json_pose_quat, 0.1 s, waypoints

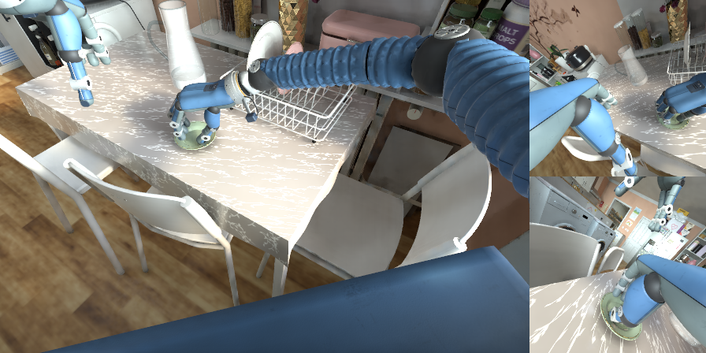R 797 68 42, 13 33 -94, 28 89 35, 31, tips 25 46 198, 37 103 199, 7 103 200, -22 104 194. L 760 248 294, 0 0 -100, -100 0 0, 154, tips 26 17 196, 37 -167 198, 7 -168 200, -22 -169 194. Camera 98 -17 617, 63 -14 -76, -22 -98 0
{"right": {"position": [0.797, 0.068, 0.042], "rotation": [0.041, 0.151, 0.972, 0.175], "gripper": 0.031, "thumb": [0.025, 0.046, 0.198], "index": [0.037, 0.103, 0.199], "middle": [0.007, 0.103, 0.200], "ring": [-0.022, 0.104, 0.194]}, "left": {"position": [0.760, 0.248, 0.294], "rotation": [0.002, 0.707, -0.707, -0.001], "gripper": 0.154, "thumb": [0.026, 0.017, 0.196], "index": [0.037, -0.167, 0.198], "middle": [0.007, -0.168, 0.200], "ring": [-0.022, -0.169, 0.194]}}

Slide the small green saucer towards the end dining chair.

{"right": {"position": [0.693, 0.004, 0.040], "rotation": [-0.005, -0.026, 0.984, 0.177], "gripper": 0.033, "thumb": [0.027, 0.043, 0.198], "index": [0.037, 0.104, 0.199]}, "left": {"position": [0.761, 0.247, 0.294], "rotation": [0.000, 0.707, -0.707, -0.001]}}
